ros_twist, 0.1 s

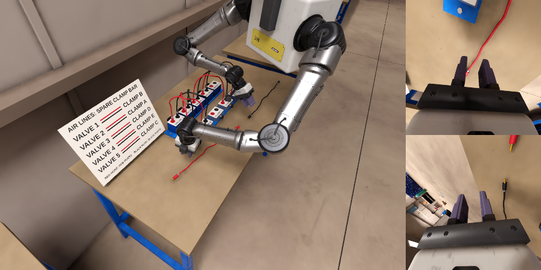R 106 -16 149, -32 51 -80, 27 -76 -60, 26. L 520 97 94, -2 -15 -99, -63 77 -11, 26. Base. Camera 772 719 885, -33 -62 -71, -89 46 1

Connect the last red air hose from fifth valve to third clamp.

right_twist: {linear: {x: 0.116, y: 0.038, z: -0.085}, angular: {x: -0.69, y: -0.21, z: -0.05}}
right_gripper: {position: 0.026}
left_twist: {linear: {x: 0.098, y: 0.061, z: -0.028}, angular: {x: 0.22, y: -0.18, z: -0.30}}
left_gripper: {position: 0.026}
cmd_vel: {linear: {x: 0.000, y: 0.000}, angular: {z: 0.00}}
